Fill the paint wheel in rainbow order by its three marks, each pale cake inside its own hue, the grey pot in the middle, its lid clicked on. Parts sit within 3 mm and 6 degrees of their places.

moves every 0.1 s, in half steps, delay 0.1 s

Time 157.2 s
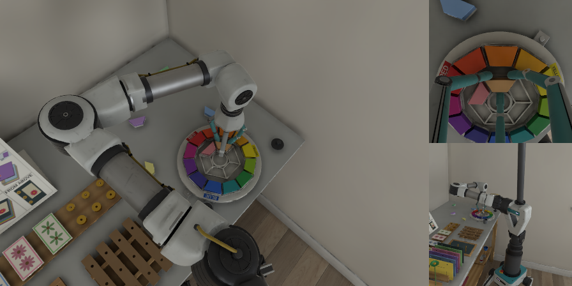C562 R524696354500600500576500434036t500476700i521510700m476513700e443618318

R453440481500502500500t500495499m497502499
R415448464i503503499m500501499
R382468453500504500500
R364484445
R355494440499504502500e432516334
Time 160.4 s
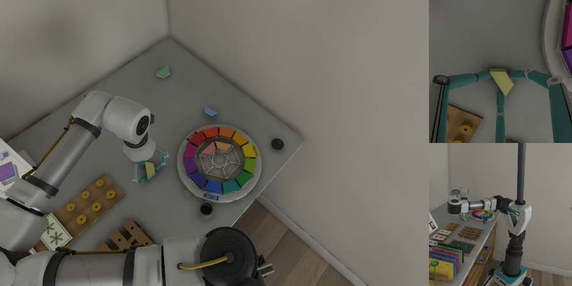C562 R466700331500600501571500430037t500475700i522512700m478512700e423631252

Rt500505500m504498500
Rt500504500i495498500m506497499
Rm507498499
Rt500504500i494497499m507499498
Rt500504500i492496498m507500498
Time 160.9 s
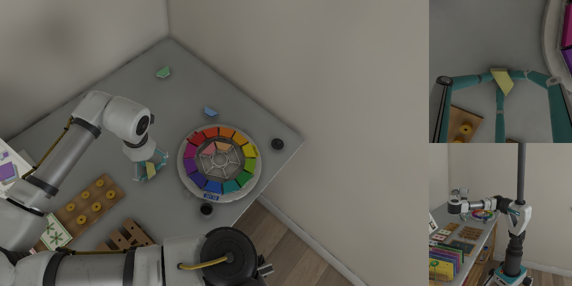C562 R466700331500600501571500430030t500480700i522513701m483509700e423631252

Rm505501498
Rt500503499m504502499
hold
hold
R503482499499498502500
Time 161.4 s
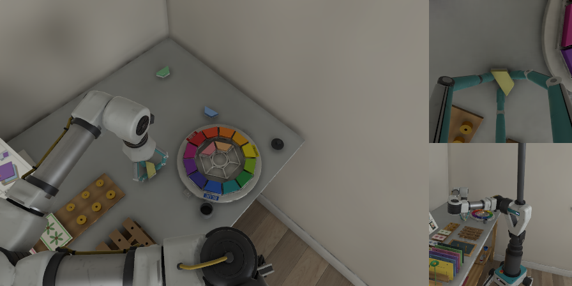C562 R466700331500600501571500430029t500481700i522513701m483510699e423631252

R503466499499494502500
R509452500499474502500
R518446501499452502500
R536446506500430500500
R551450510500416500500e503450540
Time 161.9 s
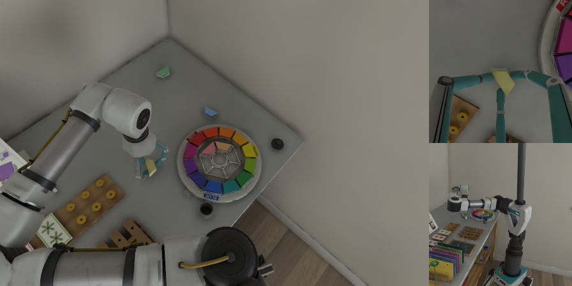C562 R467693331499600500582501443029t500481700i521513701m483510699e423627254

R566460514500406500500e505448553
R575470514500402500500e508446559
R581482515500400500500e510452565
R583490516500400500500e512454569
R583496516500400500500e515458572
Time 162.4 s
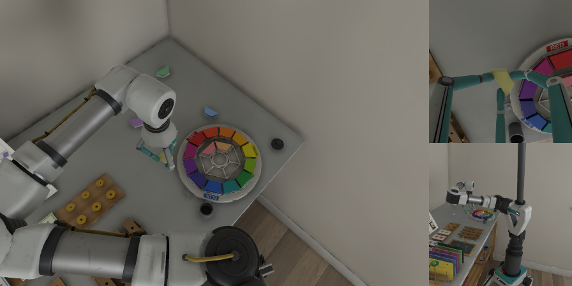C562 R481686334499600500600501507029t500481700i521513701m483510699e424616264

R583498516501400498500e520454571
R584498514501400498500
R582498514501400498500
R584498514500400500500
R583498516500400500500
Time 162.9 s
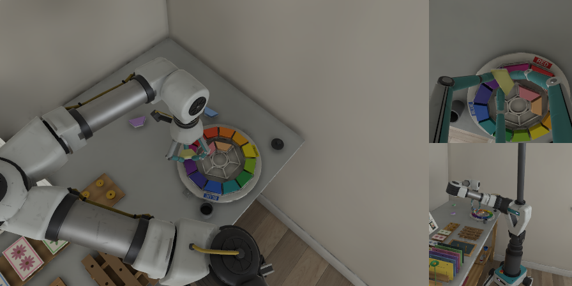C562 R499686338500600500565500576029t500481700i521513701m483510699e430602283

R583498516500400500500
R583496516501400498500
R581498515501400498500
R581498515501400498500e557452566
R581498515500400500500e562448565
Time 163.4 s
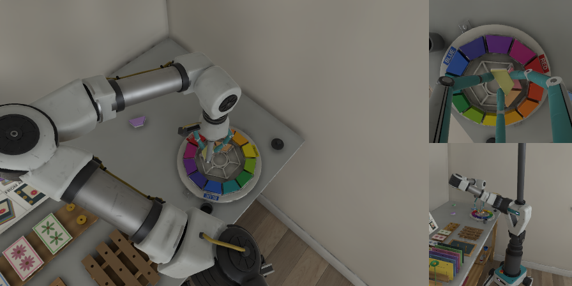C562 R516686342500600500498500600029t500481700i521513701m483510699e441592299

R581498515500404500500
R575502514500410500500
R565508511501420498500
R552514509501432498500
R538518505501444498500
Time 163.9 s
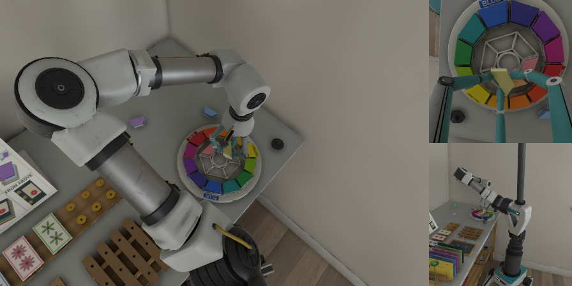C562 R531687345500600500440500580029t500481700i521513701m483510699e454583311

R525520505500460500500
R513520501501474498500
hold
R504506497
hold
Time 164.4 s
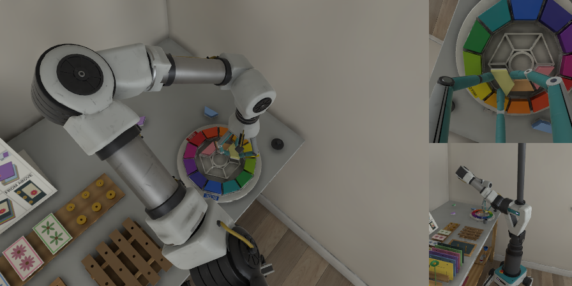C562 R533691345501600500426500567029t500481700i521513701m483510699e458582314

R503498499
hold
hold
hold
R504506497
R506516497
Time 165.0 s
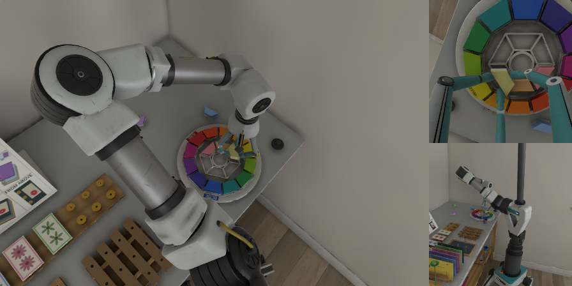C562 R534691345501600500426501567029t500481700i521513701m483510699e458582314

R506520497
R504520497
R501516498
R501514498
R503512499
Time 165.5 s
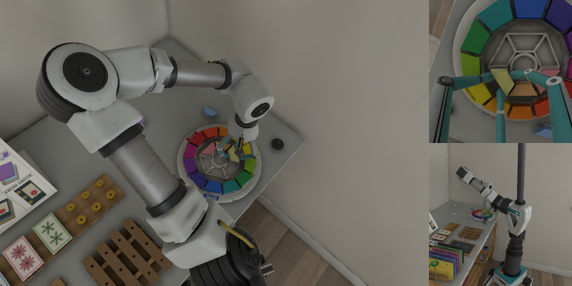C562 R534695345501600500426501567029t500481700i521513701m483510699e459583316

R504510497
hold
Rt500499499m499500500
R503502499t500498499i495497499
Rt500497500m499501501
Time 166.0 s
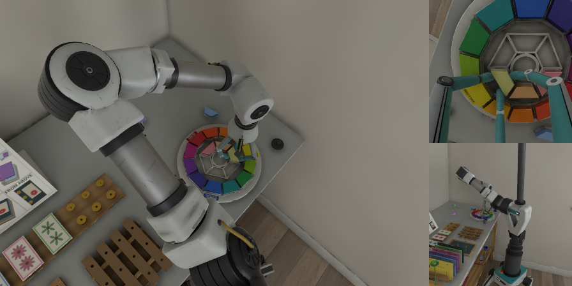C562 R534697345501600500425500567030t500480699i521513700m482509699e459583316

Rm501502501
Rt500500501m503503501
Rt500501500i498499500m502501500
R504500500499500502500i500501500m500500499
Rt500499499i501501500m499500499
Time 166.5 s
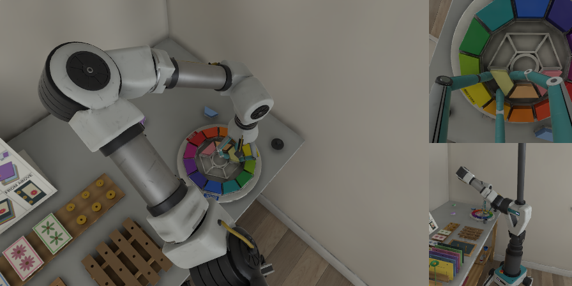C562 R534697345501600500425500567032t500478700i521513700m481509700e459583317

R503498499t500498500i502501500m498501500
R503484499t500497500i502501500m497502500
R500464500500498500500t500497500i503502500m497502500
R489446516500484500500t500494500i504502500m494504500
R467440543500462500500i503501500
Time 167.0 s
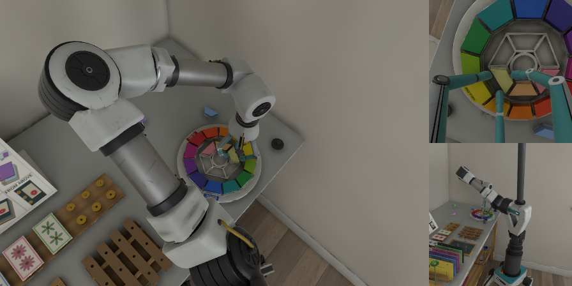C562 R534694345500600500425500566039t500475699i524515700m478511700e459583316

R443450578500442500500m497503500
R421470605500428500500
R409488623500420500500
R400496630500416500500e505500507
R399498632501416503500
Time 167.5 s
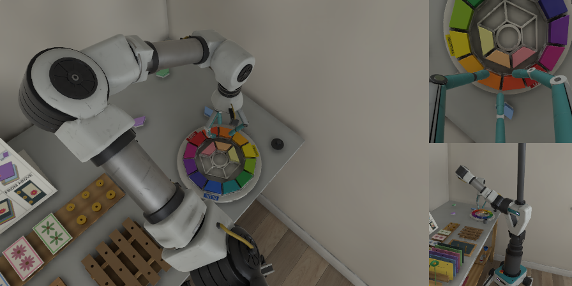C562 R518686367501600499402501521047t500471699i526516700m474515700e457580310

R399498632501416503500e503526531
R402498631501416503500i500499499e500542541
R400498630502416501500
R400498630502416501500
R402498631503416502500e520556564
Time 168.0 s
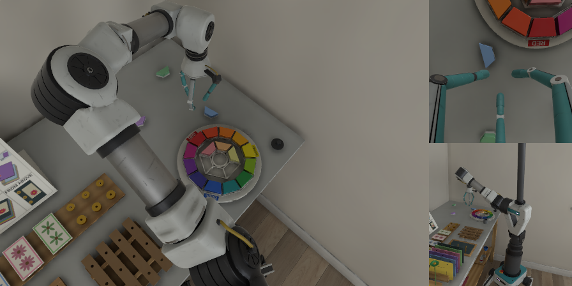C562 R498686392501600498406500466046t500471699i526515699m474515700e457585316

R402498631503416504500e525568571
R403498629503418504500e534576579
R407502622501422503500e548578582
R418508610502428501500e548594582
R431520592503438502500e548598577
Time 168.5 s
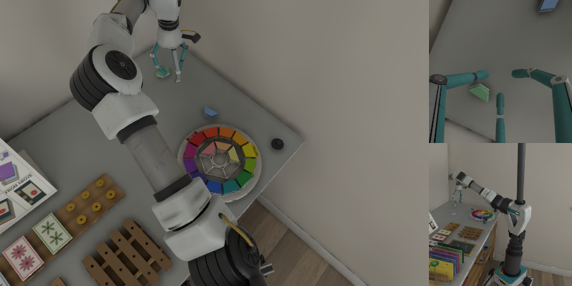C562 R476687422501600498446499416046t500471699i526515699m474515700e465600333

R447530571503448502500
R465536547503460504500
R484534525501474503500
R493526508501486503500
hold
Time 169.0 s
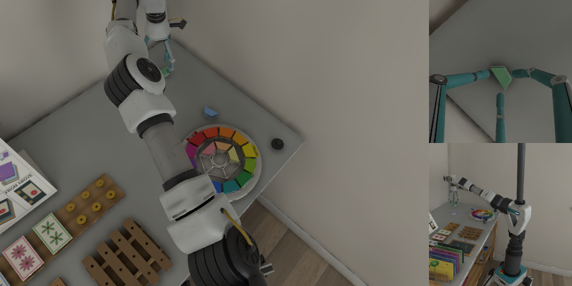C562 R468694432501600499471499404046t500471699i526515699m474515700e471613342

R502502497502498501500
hold
hold
hold
R503510495502498501500
R504520493
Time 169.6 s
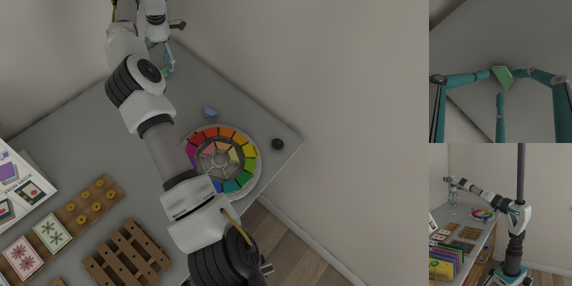C562 R468695433500600500472500404046t500471699i526515699m474515700e471613341

R503526490
R504524493
hold
hold
R503500495
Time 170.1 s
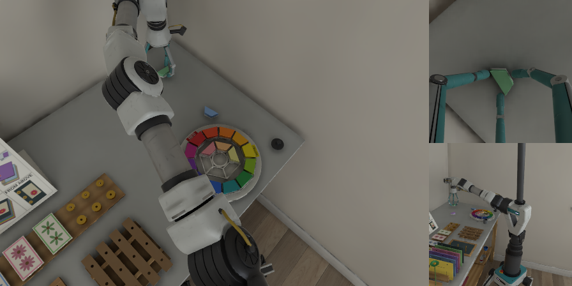C562 R468700432500600500473500404046t500471699i526515699m474515700e470614341

R503498495
hold
hold
Rt500504500i496498501m505498500
hold
Rt500504500i496498500m504498500
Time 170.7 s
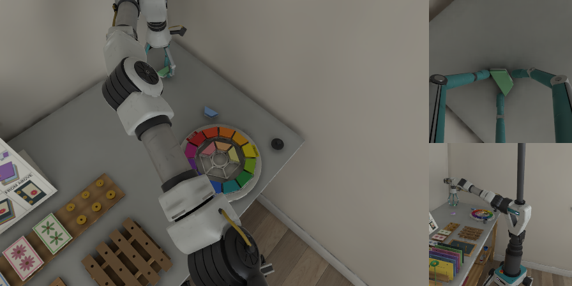C562 R468700432500600500473500404045t500471699i525514699m475514700e470614341

Rt500504500i495497500m504497500
Rt500504500i495497500m504497500
Rt500505500i495497500
Ri493497499m506498500
Rt500505500i492496498m507499499
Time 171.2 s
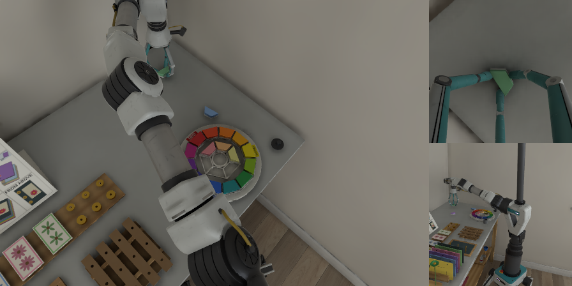C562 R468700432500600500473501404033t500477700i521512701m480510700e470614341

Rt500505500m507499499
Rt500506499m507500498
Rm507501498
Rt500504498m506502498
hold
hold
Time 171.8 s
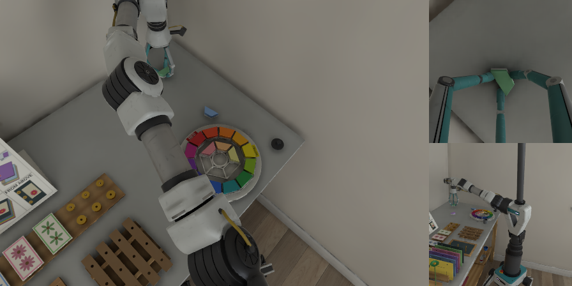C562 R468700432500600500473500404030t500481699i522513701m483511699e470614341

R502482497
R504464493497504501500
R511442484499522502500
R520432468500544500500
R538434441500568500500e469438457
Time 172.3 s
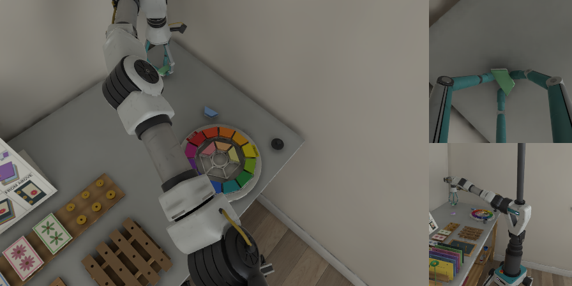C562 R469694431500600500467500406030t500481699i522513701m483511699e469610339

R554444416500582500500
R566464397500592500500
R574480388498594499500
R575492386498596499500
R575498386498596499500e458478444
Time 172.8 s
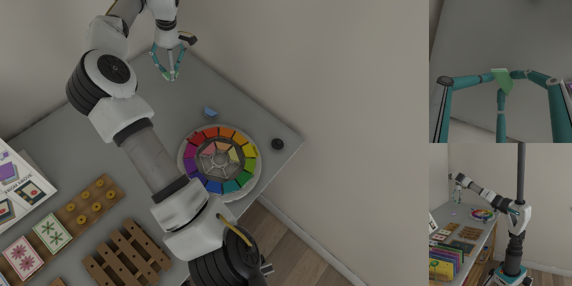C562 R480686413499600501419500442030t500481699i522513701m483511699e457596324

R578498385498596499500
R576498384498596499500
R576496384498596499500
R575496386498596499500
R575496386498594499500
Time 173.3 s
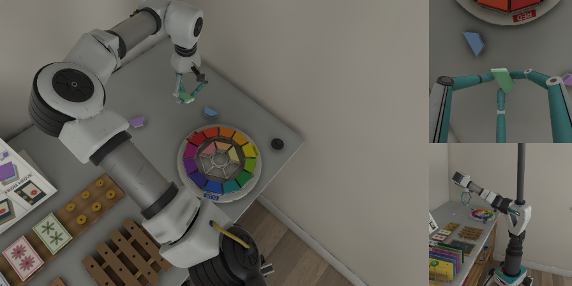C562 R495686389499600501400499509030t500481699i522513701m483511699e449593312

R575498386497594501500e477510476
R575498386497594501500e481510480
R575498386497596501500e484512487
R575498386498596499500e484516489
R575498386498596499500
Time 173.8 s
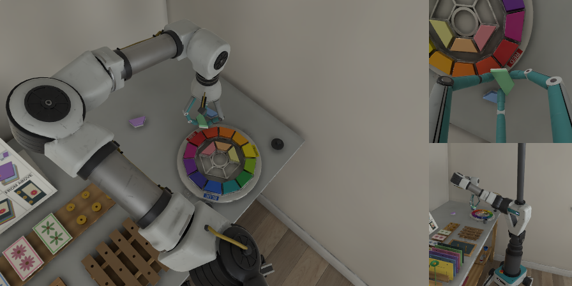C562 R510686365499600501429499571030t500481699i522513701m483511699e444594307

R574498388498594499500
R573498390498592499500
R567500400500584500500
R560502410500576500500
R547510428499562502500
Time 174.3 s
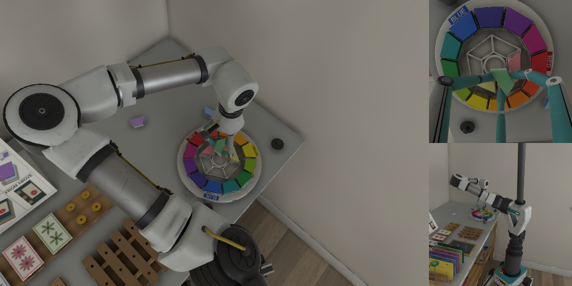C562 R524686344500600501483499598030t500481699i522513701m483511699e444598308

R538518444497552501500
R525524464498536499500
R516524479498524499500
hold
hold
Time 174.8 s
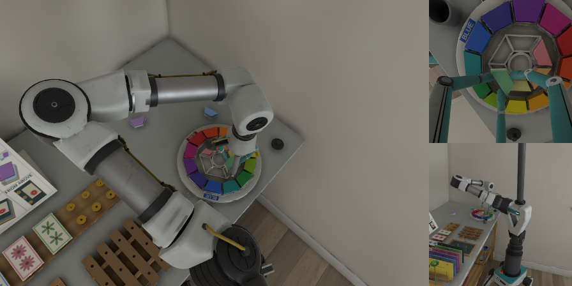C562 R531690333500600500519499598030t500481699i522513701m483511699e446601314

hold
hold
R504510497500504500500
R506520497500506500500
R506524497500506500500
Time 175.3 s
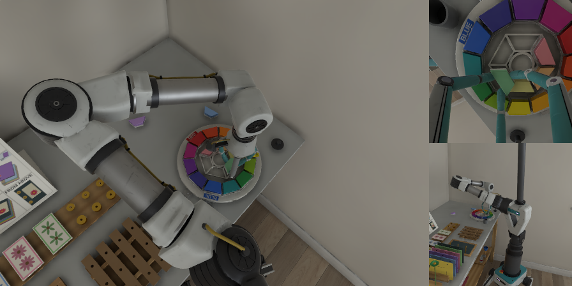C562 R531692333500600500521500598030t500481699i522513701m483511699e446601314

R504522497
R501516498
R502514497
R504510497
R503508499
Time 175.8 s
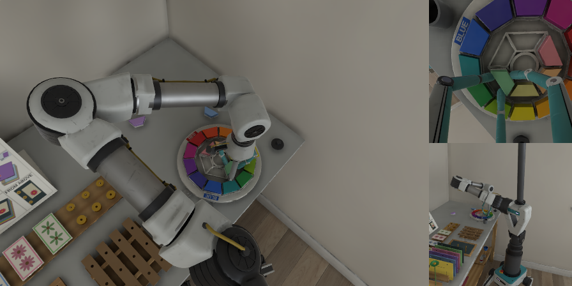C562 R531696332500600500523500597030t500481699i522513701m484511699e447602316

R503504499
Rt500498501m498498501
Rt500497501m498497501
Rt500497501m498496500
Ri495498499
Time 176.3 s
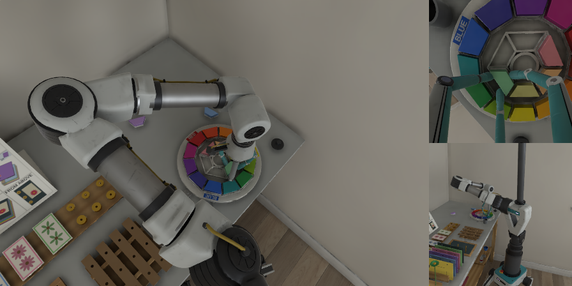C562 R531697333500600501523499597031t500479700i521512700m482509700e447602316

Rm500499500
Rt500499500i497499500
Rt500499500i500499500m501502500
R504500497i501500500m499502500
Rt500498500i502501500m498502500
R503488499t500497500i502501500m497501500
R501470498499502502500t500496500i503502500m497501500
R497450514499504502500t500492500i506504500m493505500
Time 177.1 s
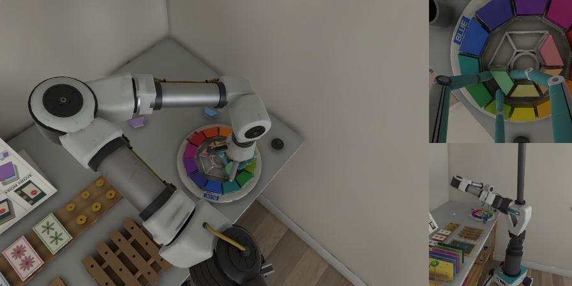C562 R531695333500600500523500597037t500476700i524513700m479510700e447602316

R489440540500508500500t500494500i504503500m495505500
R480448576500514500500i501501500
R472466608500518500500i498499500
R465484632500520500500
R462494642500522500500
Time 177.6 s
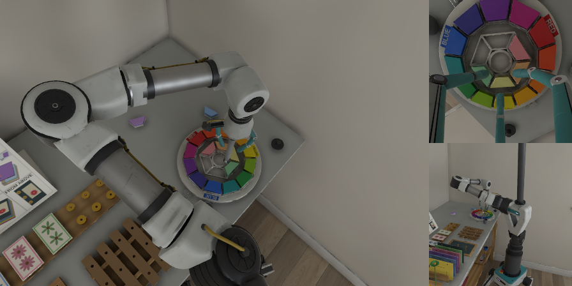C562 R528687346500600500531500595047t500470700i527515700m474515700e445602314

R458498641500522500500
R460500638502520501500
R463506628502518501500
R469514613503516502500
R474524591503516502500
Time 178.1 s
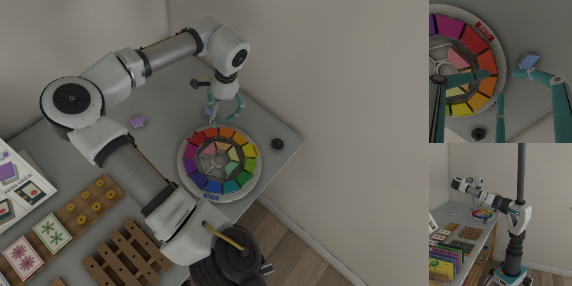C562 R518688377500600499546501589047t500470700i526515700m474515700e449608322

R483534568503512502500
R489536544502510501500
R494532524
R498522508
R502510501
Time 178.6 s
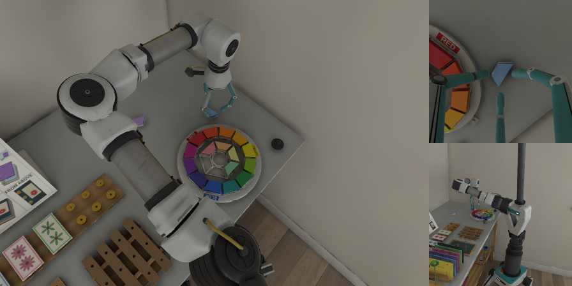C562 R515695387500600499552501586047t500470700i526515700m474515700e452611326

hold
hold
hold
R496502503
R492506507
R492514507502500501500
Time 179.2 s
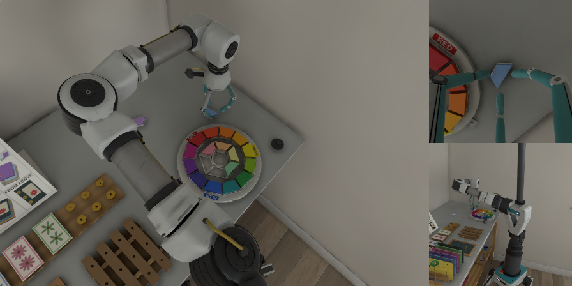C562 R515696388500600500552500586047t500470700i526515700m474515700e452611326

R495520504
R500520500
R503518499
hold
hold
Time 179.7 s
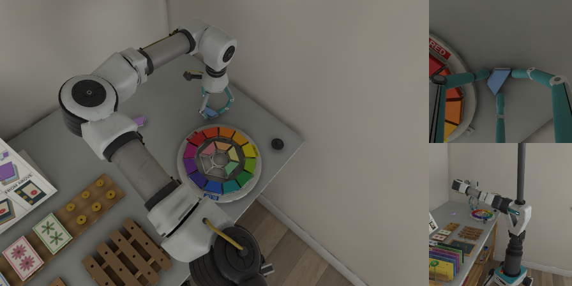C562 R514700388499600500552500586047t500470700i526515700m474515700e452612326

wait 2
Rt500505500i495497500m505498500
hold
Rt500505500i495497500m505497500
Rt500505500i495497500m505497500
Rt500505500
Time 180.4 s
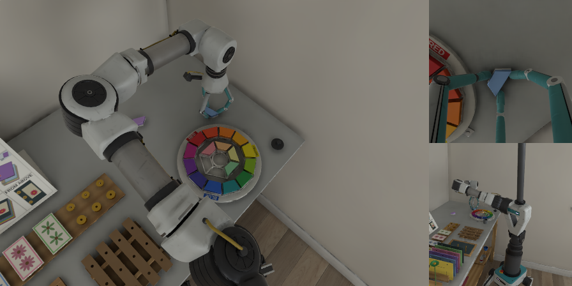C562 R514700388499600500552500586036t500475700i521512700m479512700e452612326

Rt500506499i495497499m504497499
Rt500507499i494496498m505495499
Rt500508498i494495498m505494498
Rt500508498i495494498m505493498
Ri496493498m504493498
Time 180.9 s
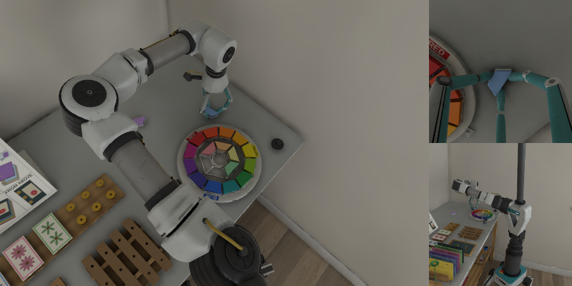C562 R514700388499600500552500586030t500477700i517512700m482511700e452612326

Ri497492498m504492498
hold
hold
R503482499498502499500
R501466498498506499500
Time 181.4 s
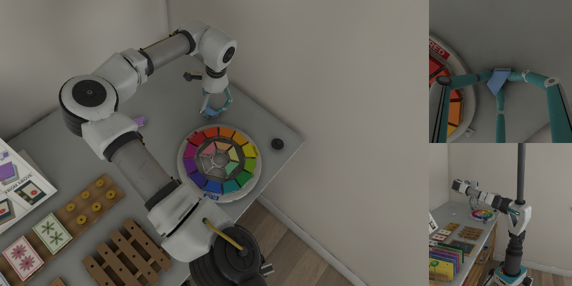C562 R514700388499600500552500586030t500476700i517510699m483510700e452612326

R502454492499524497500e498492495
R503450483500544500500
R506448469500568500500
R507450454500582500500
R508458440500592500500
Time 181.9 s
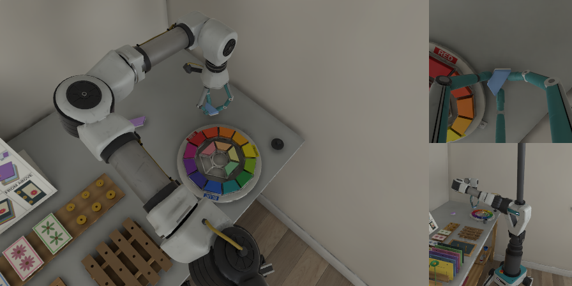C562 R514692386500600500569500573030t500476700i517510699m483510700e450611324

R509468430500594500500
R508478424500596500500
R510488421500596500500
R508494420500596500500e475510470
R511496419499598502500
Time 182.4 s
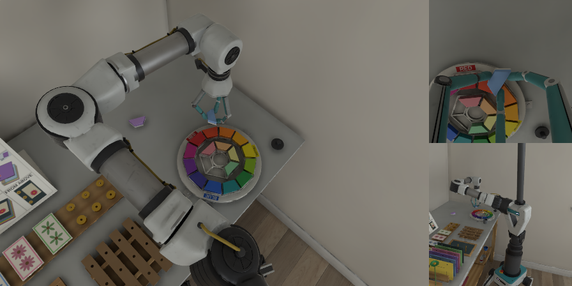C562 R515686373500600500599500513030t500476700i517510699m483510700e444612318

R510498421499598502500
R510498421497598501500
R508498420498596499500
R510498421498596499500
R511498419500596500500
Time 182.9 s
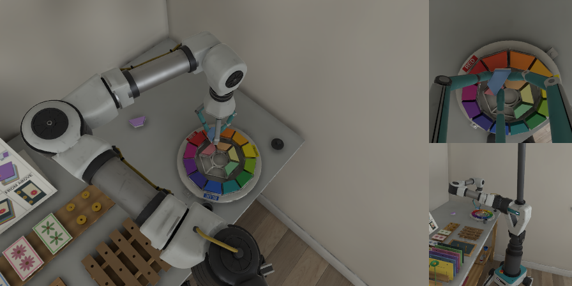C562 R517686354500600500580500440030t500476700i517510699m483510700e439615311

R510498421499596502500
R510498421499596502500
R510500425497592501500
R509504430498586499500
R509508439498576499500
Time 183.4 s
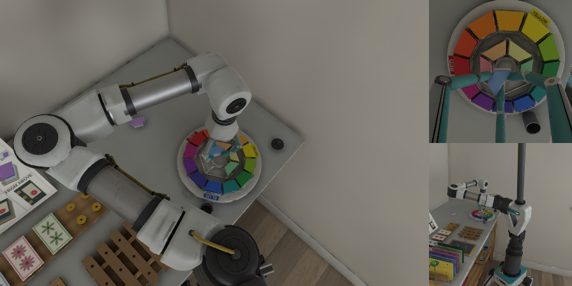C562 R518686340499600501529501404030t500476700i517510699m483510700e436619307

R507514451500564500500
R506518464499552502500
R505520478499536502500
R504518489498522499500
hold
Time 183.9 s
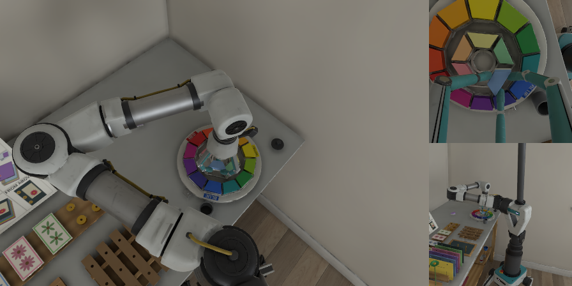C562 R519689330499600500484500401030t500476700i517510699m483510700e434623306

R501504498500504500500
hold
hold
R504508497
R505518496
